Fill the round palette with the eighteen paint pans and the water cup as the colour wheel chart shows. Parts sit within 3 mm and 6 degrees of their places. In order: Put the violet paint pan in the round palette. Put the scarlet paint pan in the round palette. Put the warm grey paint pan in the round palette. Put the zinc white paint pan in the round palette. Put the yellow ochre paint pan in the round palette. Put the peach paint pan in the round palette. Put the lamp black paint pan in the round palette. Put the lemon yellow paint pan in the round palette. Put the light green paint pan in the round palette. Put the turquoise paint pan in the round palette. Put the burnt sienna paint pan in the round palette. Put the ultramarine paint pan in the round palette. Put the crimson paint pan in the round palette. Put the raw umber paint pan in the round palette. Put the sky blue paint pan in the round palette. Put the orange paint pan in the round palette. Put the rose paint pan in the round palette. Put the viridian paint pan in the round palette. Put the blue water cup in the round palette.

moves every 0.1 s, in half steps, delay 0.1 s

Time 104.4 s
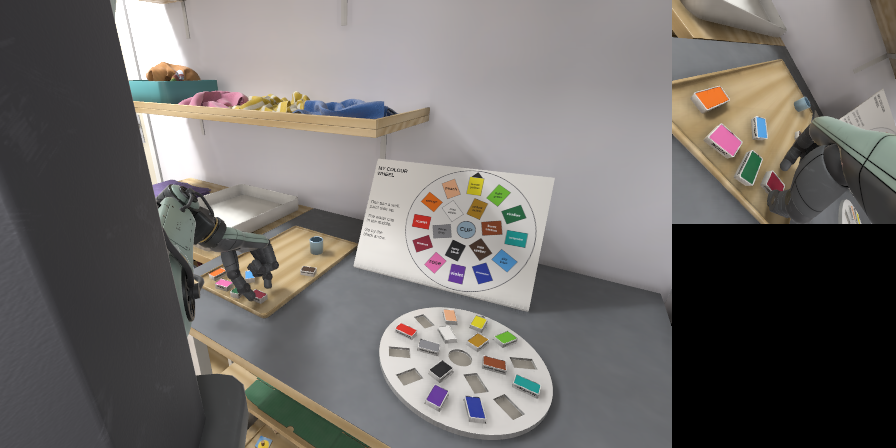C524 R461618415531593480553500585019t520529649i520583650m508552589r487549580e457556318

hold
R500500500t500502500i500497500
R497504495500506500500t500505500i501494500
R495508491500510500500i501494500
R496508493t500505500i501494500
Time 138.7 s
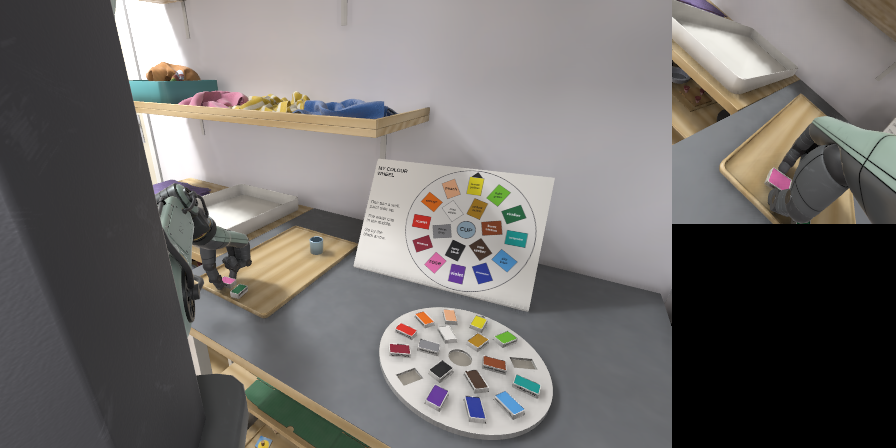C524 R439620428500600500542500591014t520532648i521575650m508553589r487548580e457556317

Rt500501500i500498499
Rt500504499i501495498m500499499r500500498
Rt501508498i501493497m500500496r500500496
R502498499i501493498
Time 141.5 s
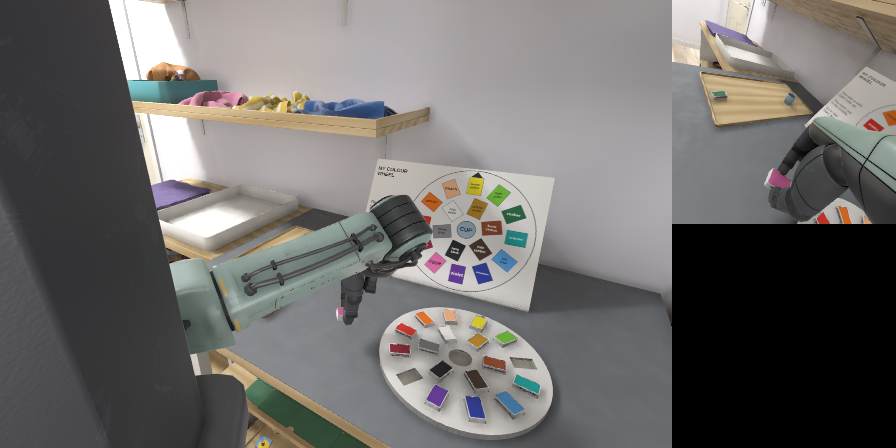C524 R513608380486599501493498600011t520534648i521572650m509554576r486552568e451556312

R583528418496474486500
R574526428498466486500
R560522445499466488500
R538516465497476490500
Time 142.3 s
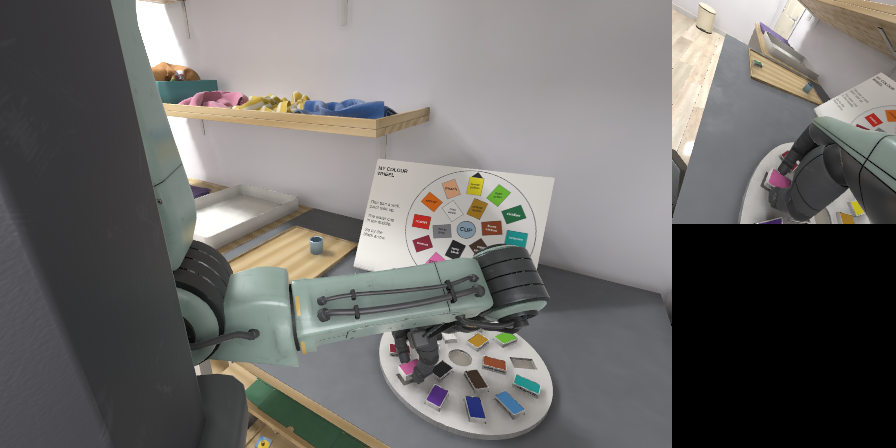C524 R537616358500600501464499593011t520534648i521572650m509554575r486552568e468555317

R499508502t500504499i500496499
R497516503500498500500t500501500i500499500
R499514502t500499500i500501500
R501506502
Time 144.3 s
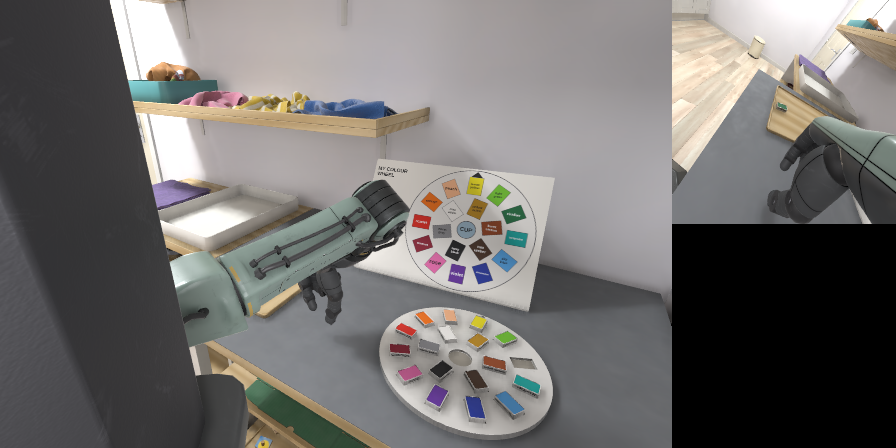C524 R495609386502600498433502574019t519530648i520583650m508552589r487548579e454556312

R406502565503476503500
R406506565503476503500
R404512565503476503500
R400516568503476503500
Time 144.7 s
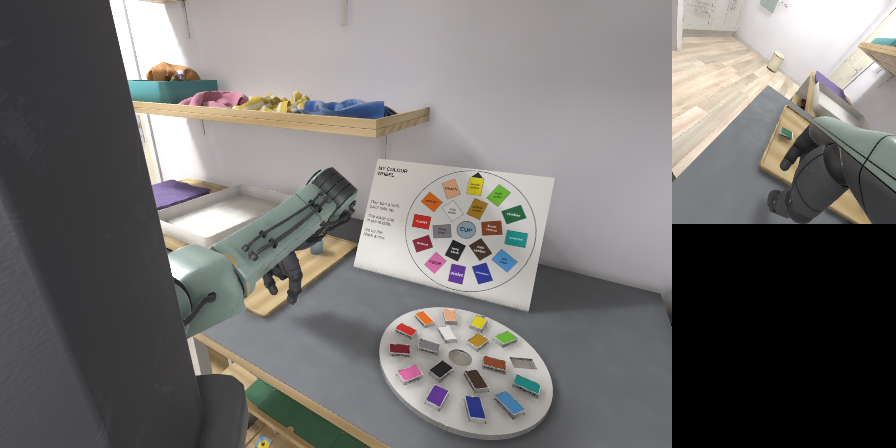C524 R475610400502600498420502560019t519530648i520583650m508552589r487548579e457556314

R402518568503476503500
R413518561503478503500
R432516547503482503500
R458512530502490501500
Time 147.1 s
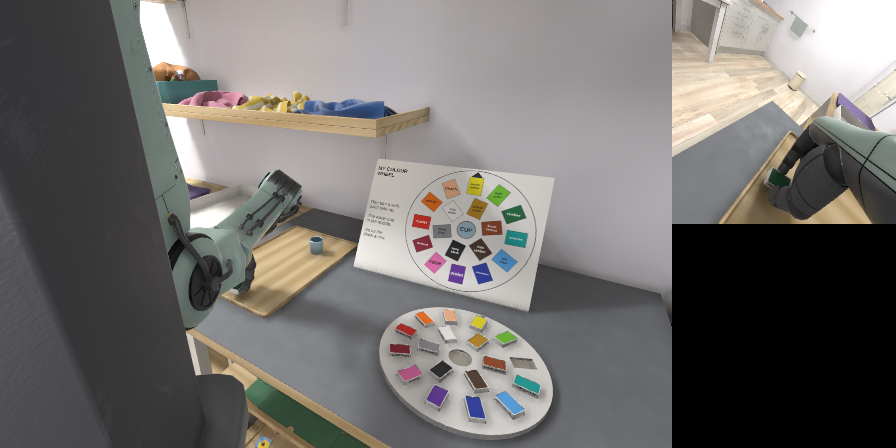C524 R448616419500600500408500540009t520535649i521573650m508553583r487548573e461555327

R557462481500514500500m500500496r500501497
R583466471498522501500
R602472462498528501500m500500497r500501497
R615478457500530500500
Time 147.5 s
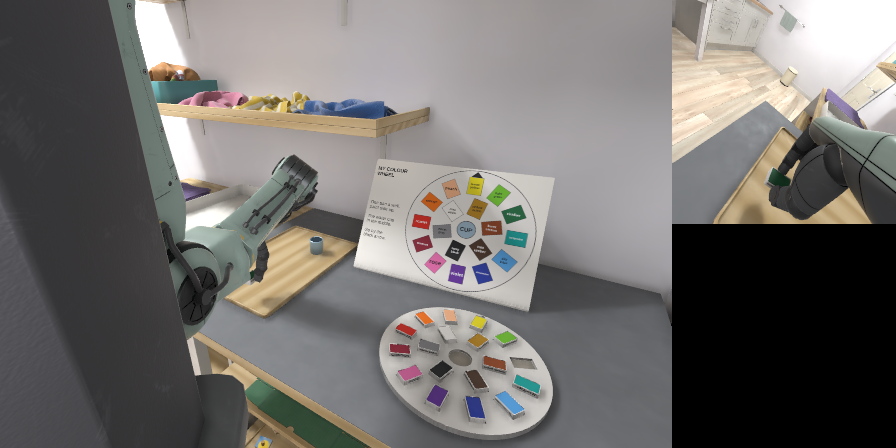C524 R460607414500600500413500550009t520535649i521573650m508553579r487549570e461556323

R619486456499530498500m500501498r500502499
R619494458498532499500
R619500456498532499500
R621502455497532497500
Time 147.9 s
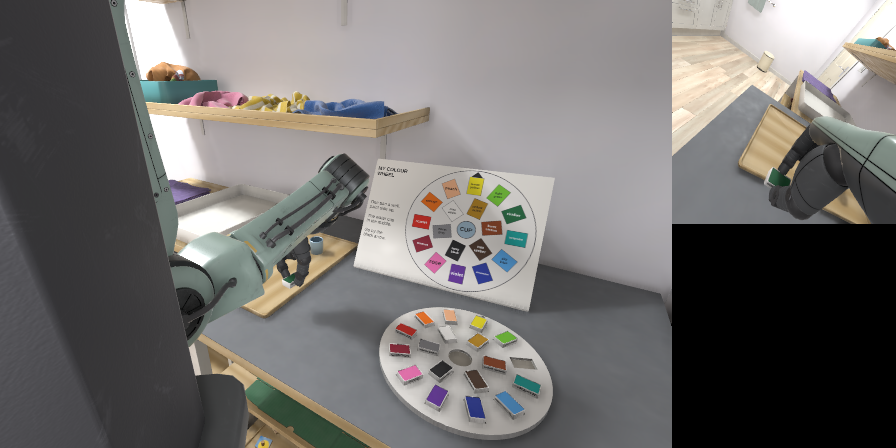C524 R485604405499600501427498568010t520535649i521573650m508554576r487551568e460556319

R621500457497532497500
R621500457498532499500
R621500455498532499500
R621502455497532497500
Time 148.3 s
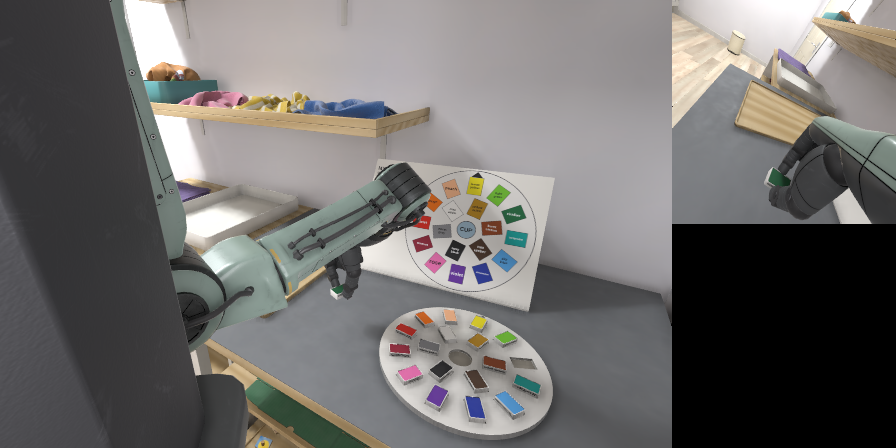C524 R511604395498600501446498584010t520535649i521573650m508554576r487552568e464556320

R621502457497532497500
R621504457499532496500
R621510457499532496500
R621518455498532499500
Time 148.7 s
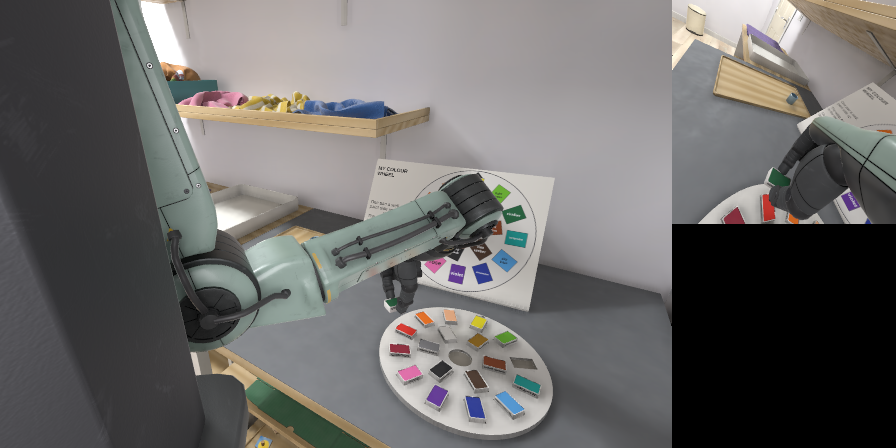C524 R537604385499600501468499595010t520535649i521573650m508554576r487552568e474554322

R622524455498532499500
R623528457499532496500
R621528457499532496500
R615528457499530498500
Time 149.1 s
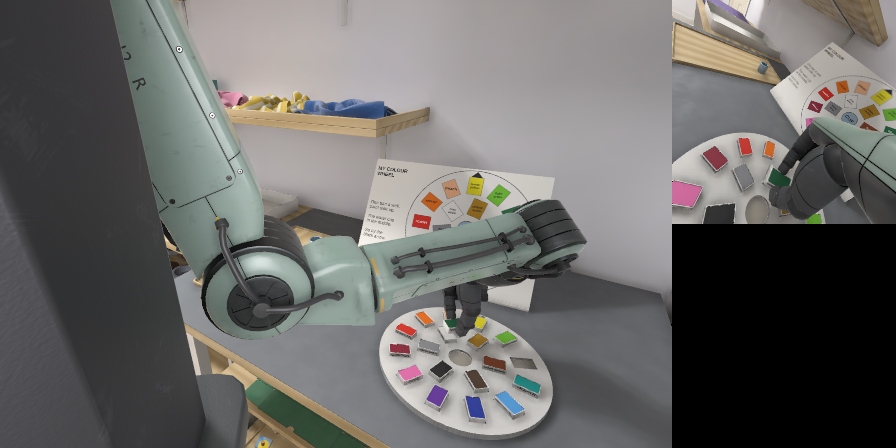C524 R563609375499600501491499600010t520535649i521573650m508554576r487552568e489551323

R602526462499526498500
R579522470497522497500
R549516483497514497500
R525508491499506496500
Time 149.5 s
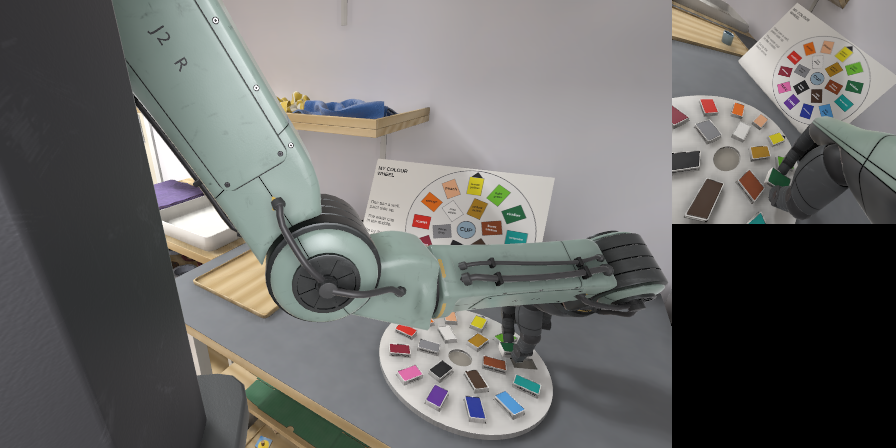C524 R585615366498600500511500599010t520535649i521573650m508554576r487552568e503545322

R510504497
R504500499499502498500
R500500500
hold
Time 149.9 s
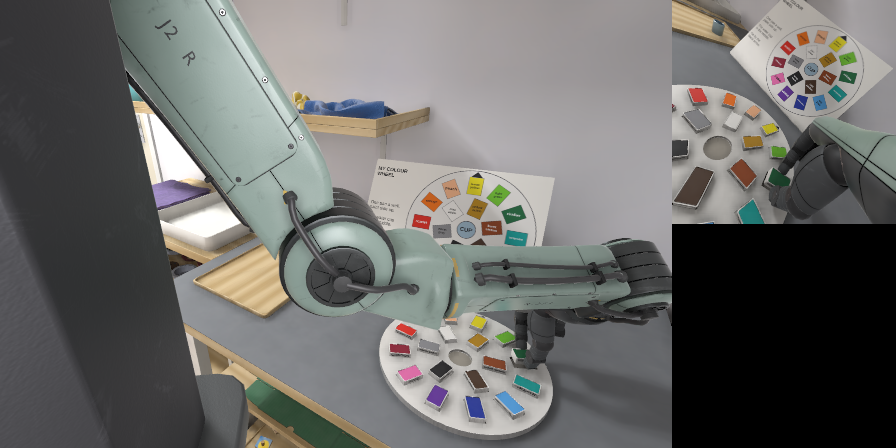C524 R588616365499600500514500599010t520535649i521573650m508554576r487552568e506544322

R501504502t501505499i501495499
R502510501t500501500i500499500
R502512501t500499500i500501500
R502510501
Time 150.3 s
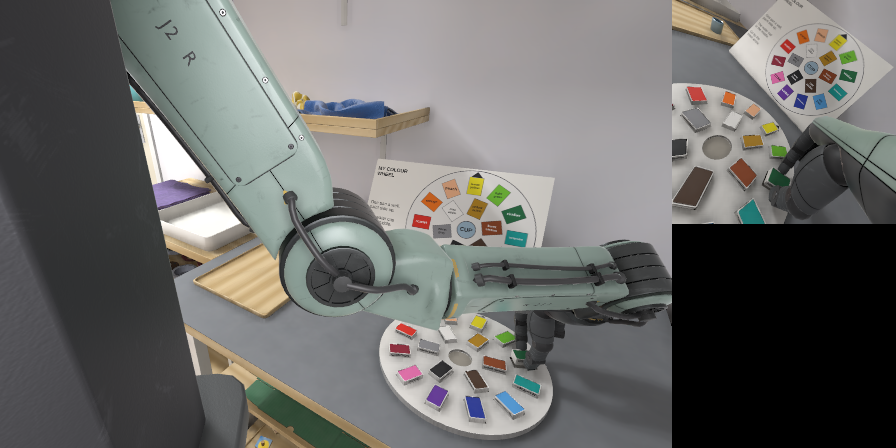C524 R588617365500600500515500599010t520535649i521574651m508554576r487552568e506544322

Rt500499500i500501500
Rt500499500
R498494501t500496500i499504500
R498480501t500493500i499509499m500501504r500498505
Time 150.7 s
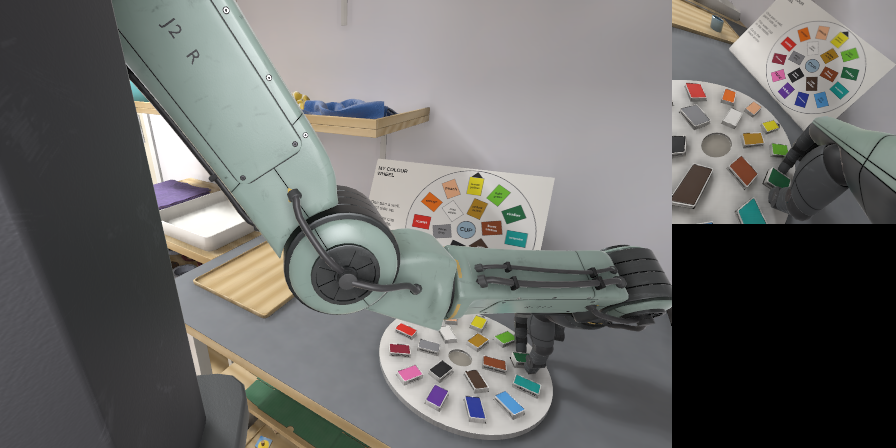C524 R589619365500600500515500599013t519533649i521576651m508554576r487552568e506544322

R497466503t500490500i499511499m500500506r500499506
R492454508t500489500i499512500m500499510r500499506
R480448520500502500500t500493500m500499505r500499506
R461450539t500497500m500500503r500498505
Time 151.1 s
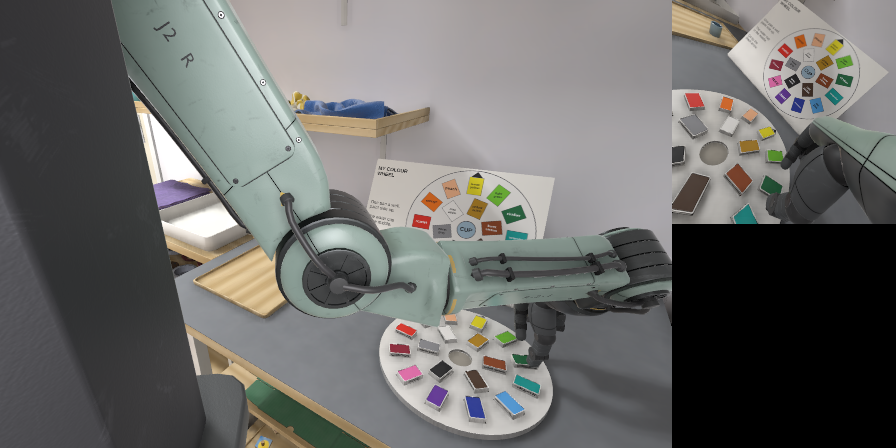C524 R588612366500600500515500599028t519523649i520587650m508553582r487550574e504545322

R443458559500504500500m500500503r500499504
R427464576m500499504
R418472586500504500500r500500501
R416484589500504500500m500500502
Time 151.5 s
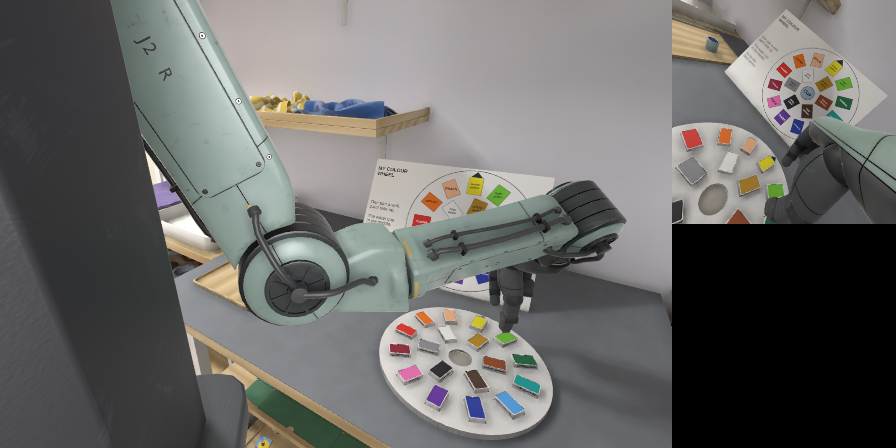C524 R576602378501600500517500599033t519520649i519591650m508553588r487549579e493549325

R414492587501504502500
R416496587502504501500
R416498589502504499500
R416500589
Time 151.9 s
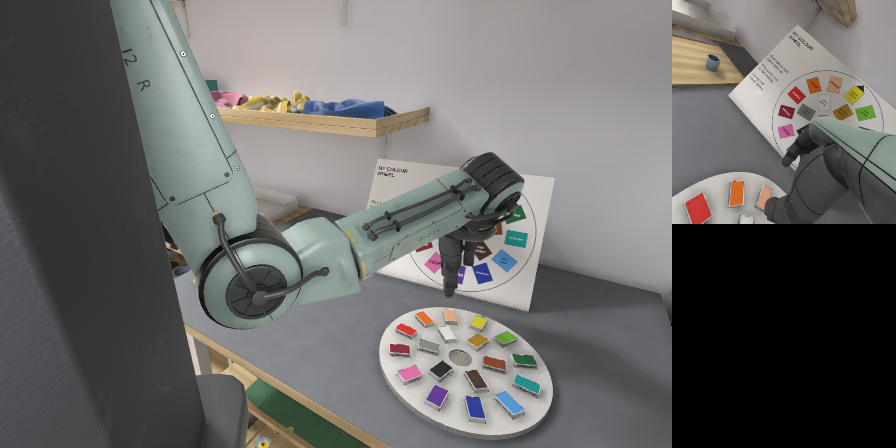C524 R558599398501600499521501598033t519520649i519591650m508552589r487548579e481553328

R416502587502502499500
R416500587502504499500
R416500587502504499500
R416500589502504499500
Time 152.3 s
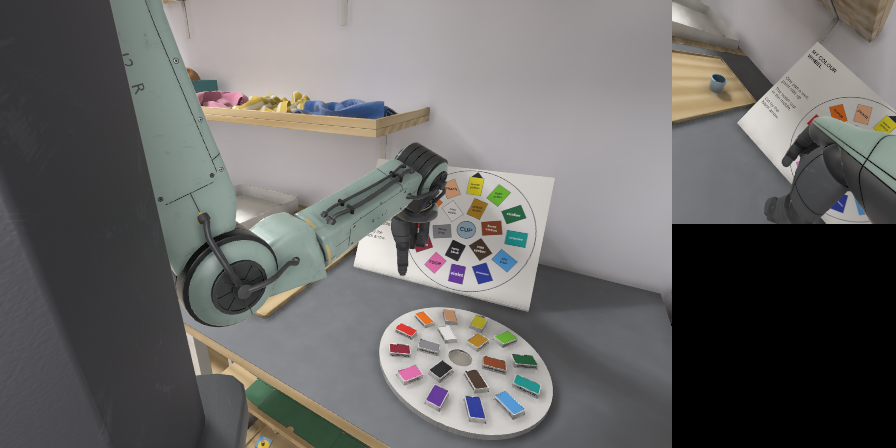C524 R540599418502600499523501597033t519520649i519591650m508552589r487548579e474554330

R416504589502504499500
R414508589502504499500
R414514587502504499500
R416518587502504499500
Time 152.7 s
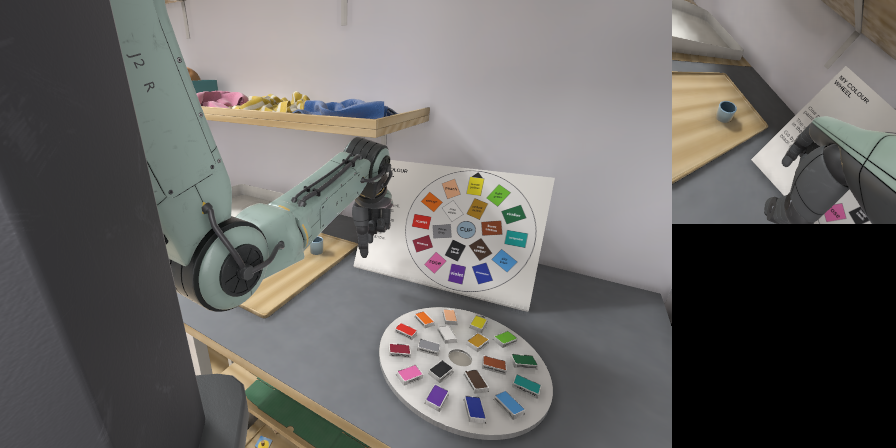C524 R521600437502600499527501596033t519520649i519591650m508552589r487548579e471553336

R416522589
R418522588502502499500
R423522583500504500500
R432522570500504500500
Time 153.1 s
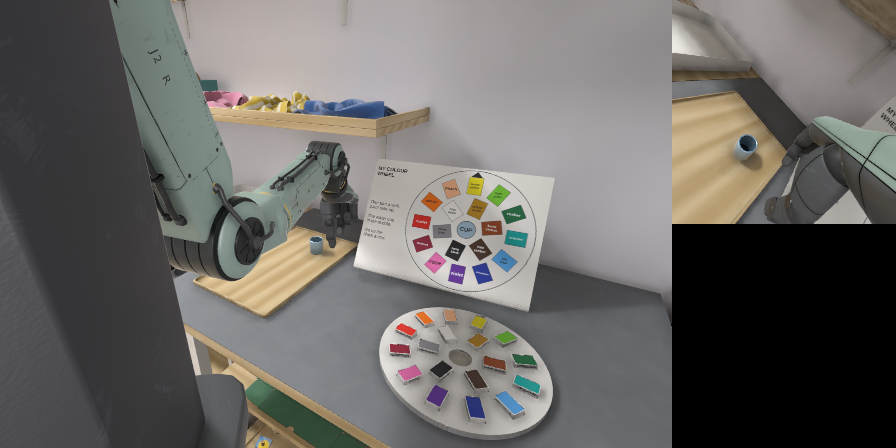C524 R503605457503600499529500596033t519520649i519591650m508552589r487548579e469551346

R447518556502502499500
R468512534
R486506516
R497504505
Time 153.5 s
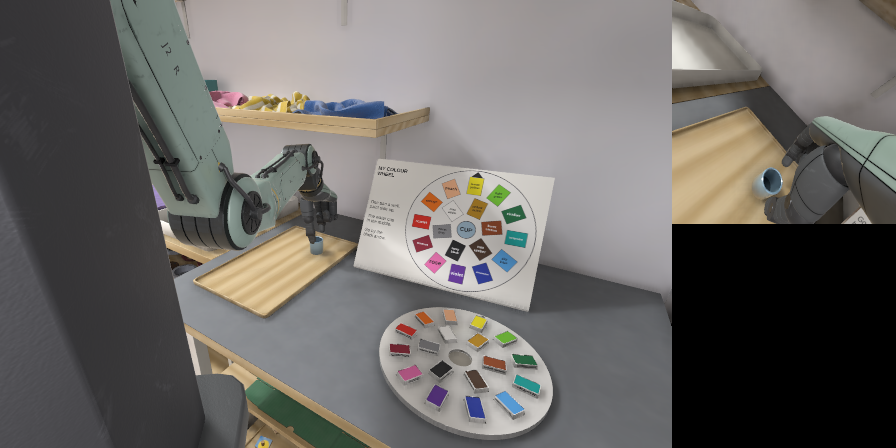C524 R491609470503600498531501595033t519520649i519591650m508552589r487548579e467547356

hold
R500500500
hold
R500504500t500503500i500495500
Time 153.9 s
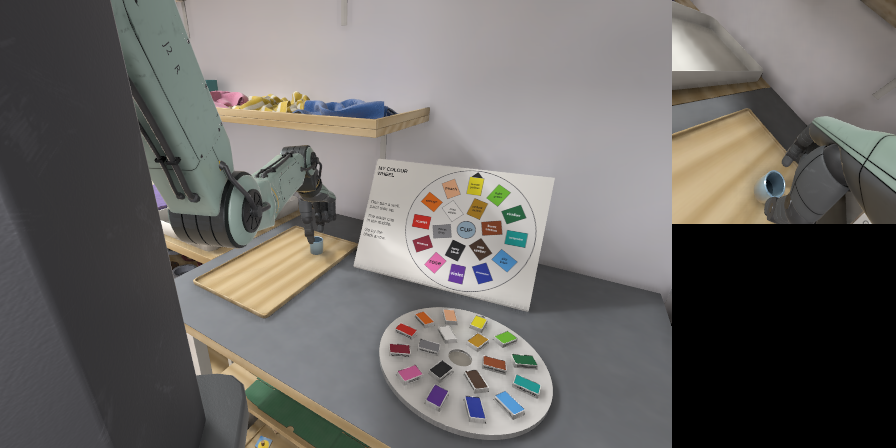C524 R490609470503600499531500595033t519520649i519591650m508552589r487548579e467547357

R502516499500502500500t500506500i500493500
R502526499
R500526500t500505500i501493500
R500520500t500504500i501493500
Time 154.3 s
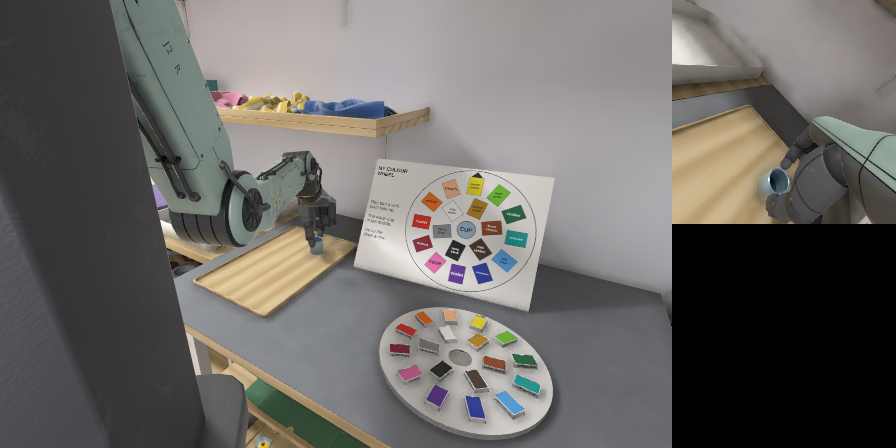C524 R490613470503600499532500595024t519525649i520585650m508552589r487548579e467547357

R500514500t500504500i501493500
R500508500t500502499i500496499
Rt501506499i501493498m500500498r500500498
R499504498t501511498i501489497m500500496r500500496
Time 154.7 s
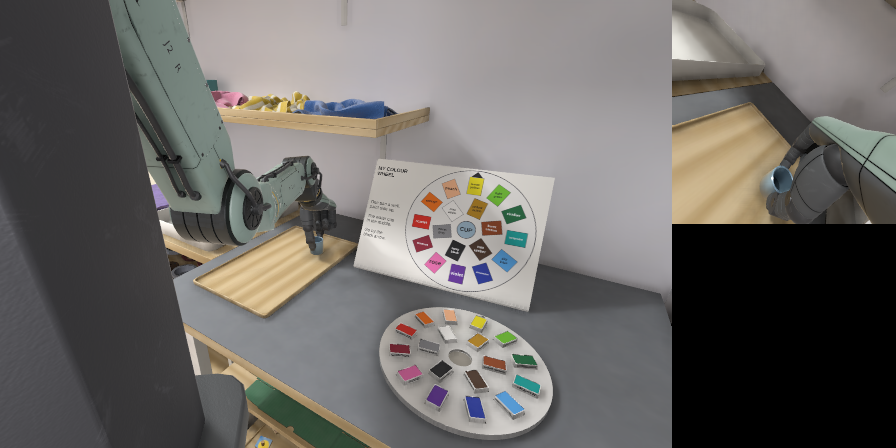C524 R491615471503600499532500595022t519526649i520582651m508552589r487548579e467546358

hold
R499496498t501512498i501489498m500500496r500500496
R499482498t501511498m500500496r500500497
R501468498m500500496r500500497
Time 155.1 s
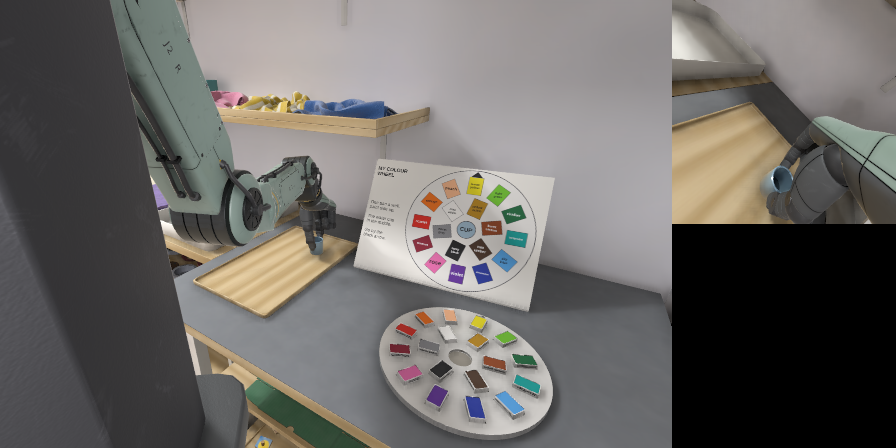C524 R490615470503600499532500595021t519527649i520581650m508553584r487549574e467547357

R508460490m500500496r500501497
R518460474
R536466451i502489497m500500496r500501497
R553472428
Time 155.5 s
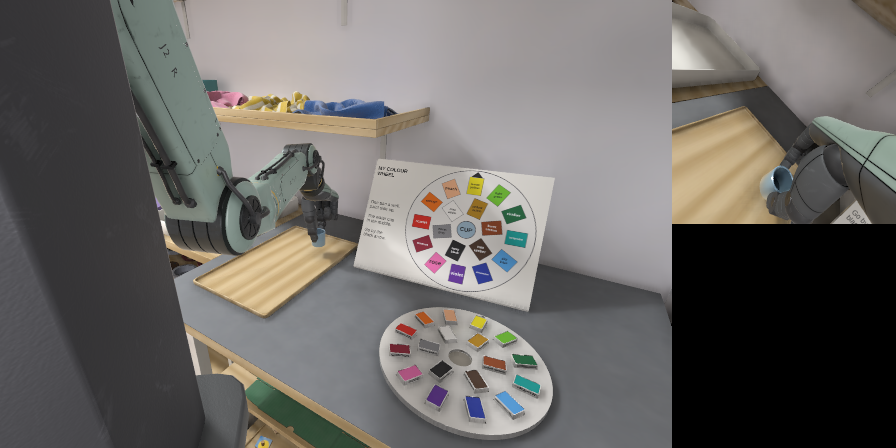C524 R493607466503600499532500595021t520527649i520581651m508553580r487550571e467548354

R564478408m500501497r500501497
R572486398
R575494395
R575498395m500501499r499501499
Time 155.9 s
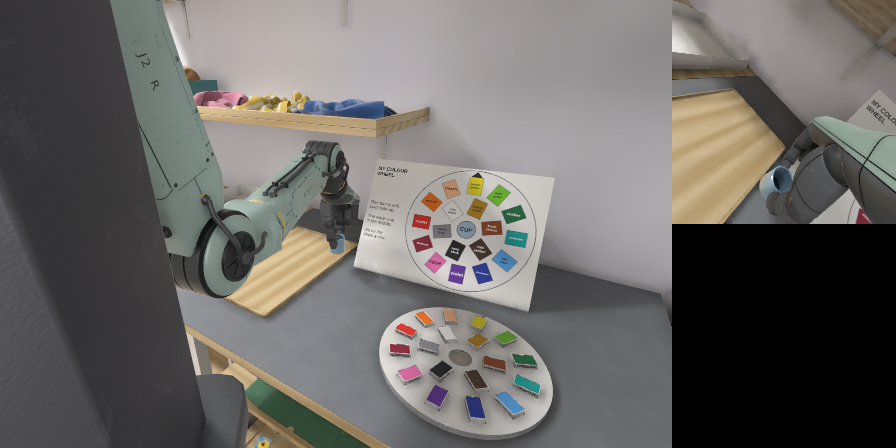C524 R507602446503600500532499595021t520527649i521581650m508554576r487551568e467553339

R575502395498500499500
R575502395
R575502395
R577502394
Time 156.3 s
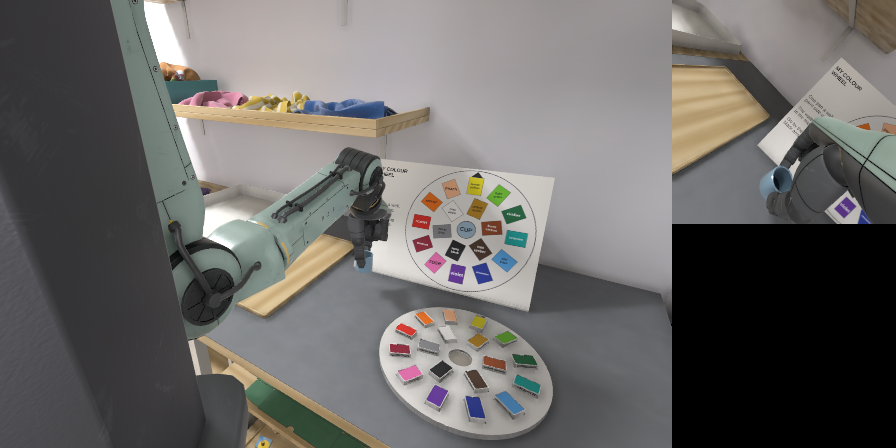C524 R523602423503600500531499595022t520527649i521581650m508555576r486551567e465555326

R577504394
R575508395
R575514395
R577520394
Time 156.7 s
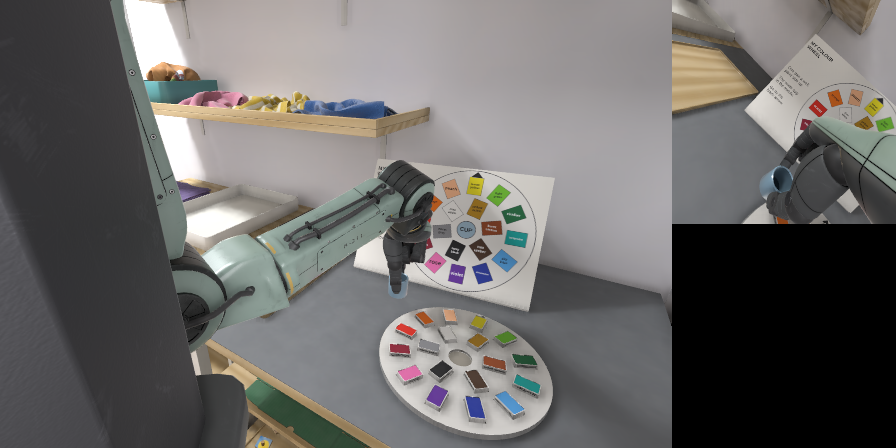C524 R540603399503600500531499595022t520527649i521581650m508555576r486551567e464556320

R577526394
R572528400
R563528413
R550524431
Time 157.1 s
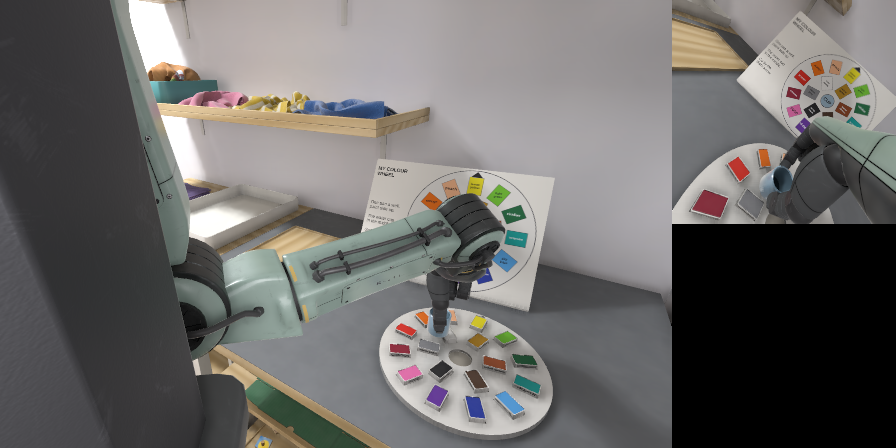C524 R555609377503600500531499595022t520527649i521581650m508555576r486551567e467556319

R531518454
R517510477
R506504492
hold
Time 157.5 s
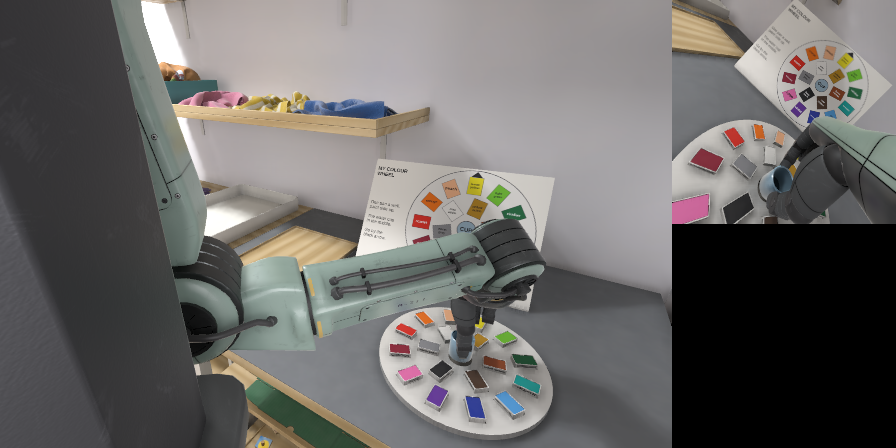C524 R561612368503600499531499595022t520527649i521581650m508555576r486551567e471555318

hold
R502508501t501507499i501494499
R503516503t500501500i500499500
R503516503t500499500i500501500
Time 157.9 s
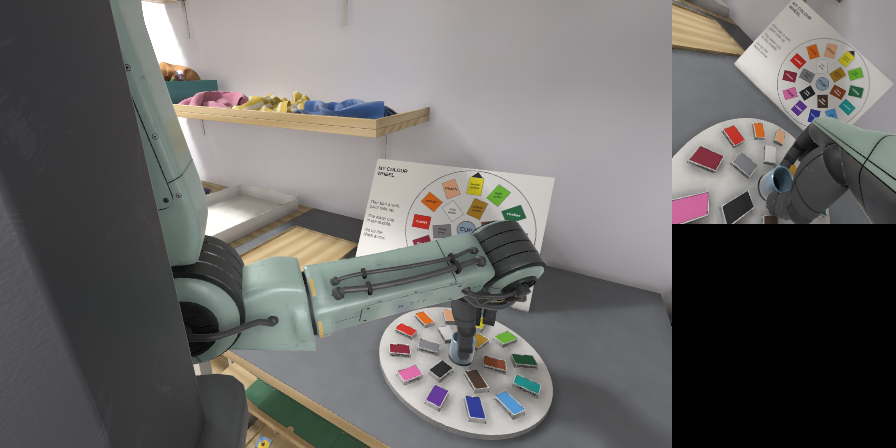C524 R562613368503600499532500595022t520527649i521581650m508555576r486551567e471555319

R500512500
R500506500t500499500i500501500
R500500500t500499500
R500488500t500496500i500504500
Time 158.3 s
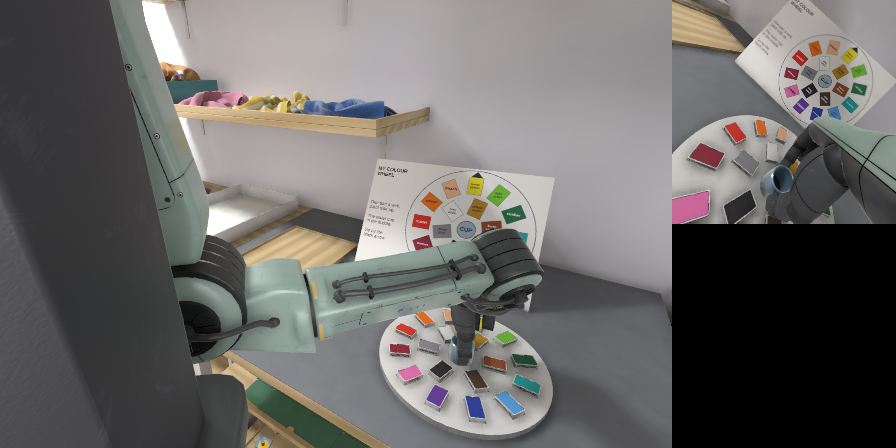C524 R562615369503600499532500595025t520525649i520583650m508555576r486551567e472555319

R500476500t500493500i499509500m500499506r500498505
R500468500t500495500m500499507r501497508
R502460499t500499500m500500507r501498509
R510446497500504500500t500502500i500501500m500500507r501499507
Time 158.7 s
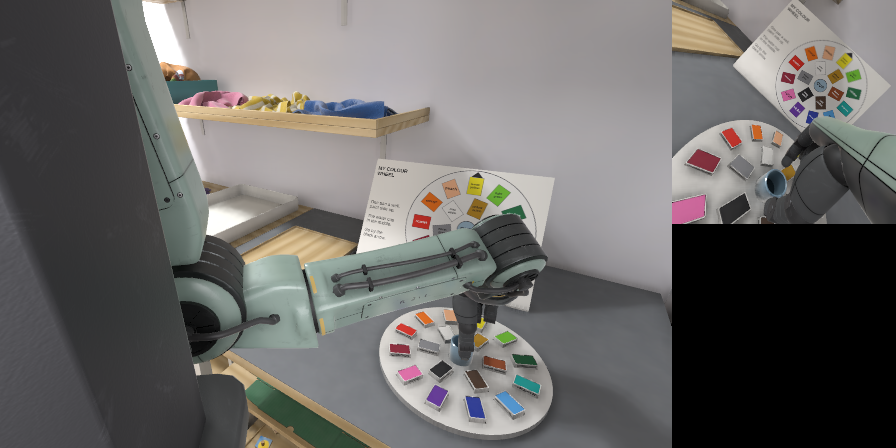C524 R562610369504600499532500595034t519519649i520591650m508553582r486549573e472555319

R521432492501508502500m500499506
R544432486501514504500m500499505r500500503
R567438478501522504500
R578450475501526504500
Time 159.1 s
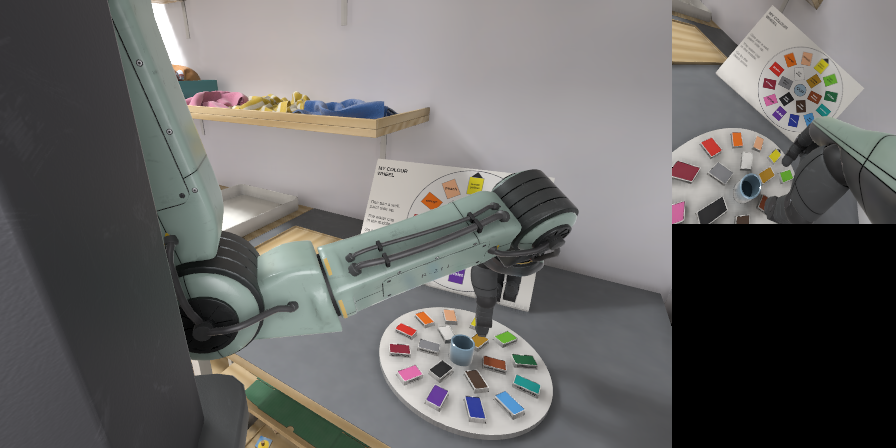C524 R569596366502600499540500592032t520521649i520591650m508553589r487548579e476554319

R574462476501526504500
R553476482501520502500
R528488490500510500500
R512496497500504500500
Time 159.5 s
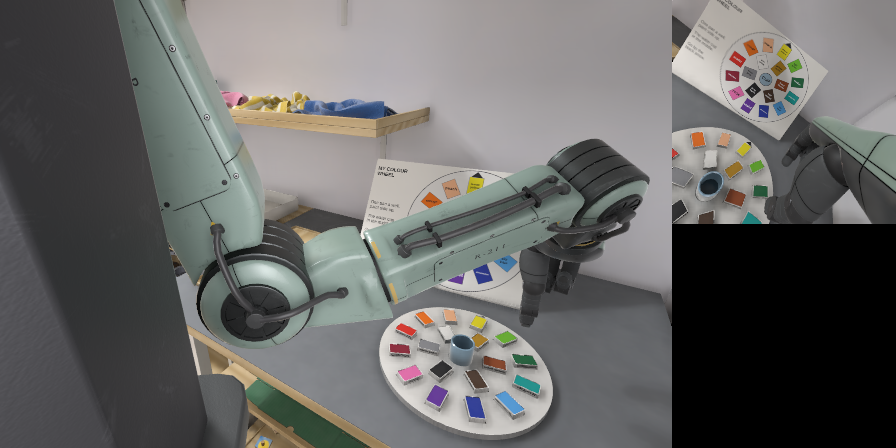C524 R582589362500600500554500584032t520521649i520591650m508553589r487549580e487552320

hold
hold
hold
hold
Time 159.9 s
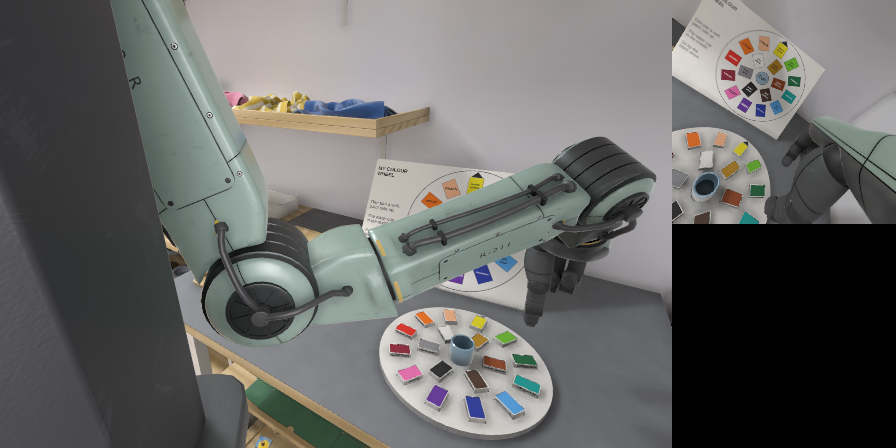C524 R583588362500600500555500583032t520521649i520591650m508553589r487549580e489551320

hold
hold
hold
hold
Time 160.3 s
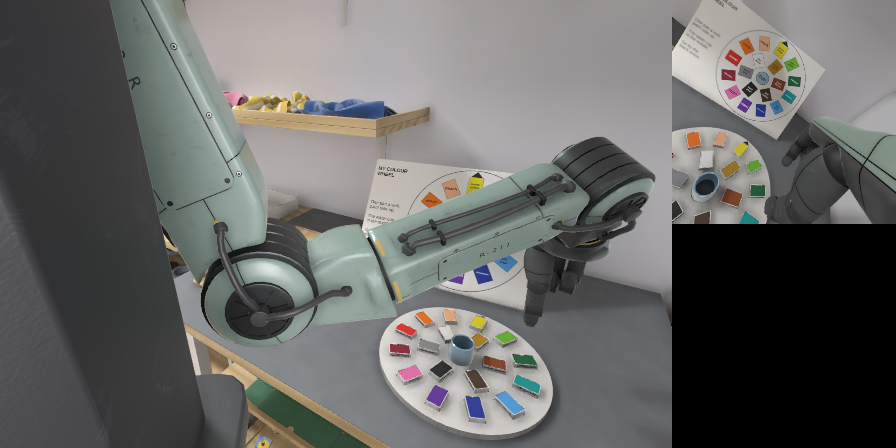C524 R583588362500600500555500584032t520521649i520591650m508553589r487549580e489551320

done
